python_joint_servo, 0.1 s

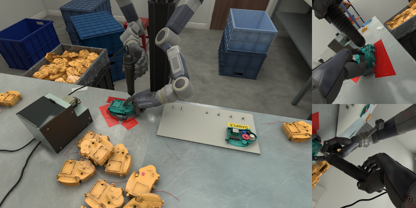R joints 54 -19 -71 109 26 -21 -133, 511 -4 193, 98 -17 -5, 17 98 -4, 38, tips 14 21 124, 22 74 126, 3 73 126, -12 73 122, -28 77 109. L joints -28 46 65 53 16 -92 -104, 552 25 18, 7 -36 -93, -17 91 -37, 0, tips 32 -78 95, 29 -110 121, 5 -40 64, -10 -37 59, -22 -37 54. Torso joints 565. Base. Camera 1067 217 611, -69 -15 -71, -22 98 0
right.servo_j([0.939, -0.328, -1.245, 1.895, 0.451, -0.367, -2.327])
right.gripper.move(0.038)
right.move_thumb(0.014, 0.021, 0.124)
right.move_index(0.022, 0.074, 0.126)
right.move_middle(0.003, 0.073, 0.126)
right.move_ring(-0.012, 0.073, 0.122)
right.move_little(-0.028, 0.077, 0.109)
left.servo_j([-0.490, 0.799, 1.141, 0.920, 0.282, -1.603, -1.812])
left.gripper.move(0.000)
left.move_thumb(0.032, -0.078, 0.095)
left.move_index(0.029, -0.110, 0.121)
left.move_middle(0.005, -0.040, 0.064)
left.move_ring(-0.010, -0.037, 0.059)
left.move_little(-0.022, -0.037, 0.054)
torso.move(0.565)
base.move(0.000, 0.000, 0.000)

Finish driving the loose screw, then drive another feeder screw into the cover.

right.servo_j([0.957, -0.316, -1.267, 1.878, 0.468, -0.351, -2.309])
right.gripper.move(0.023)
right.move_thumb(0.013, 0.030, 0.123)
right.move_index(0.022, 0.070, 0.125)
right.move_middle(0.003, 0.070, 0.125)
right.move_ring(-0.012, 0.072, 0.121)
left.servo_j([-0.496, 0.794, 1.133, 0.919, 0.264, -1.589, -1.810])
left.move_thumb(0.033, -0.078, 0.095)
left.move_index(0.029, -0.098, 0.125)
left.move_ring(-0.010, -0.037, 0.058)
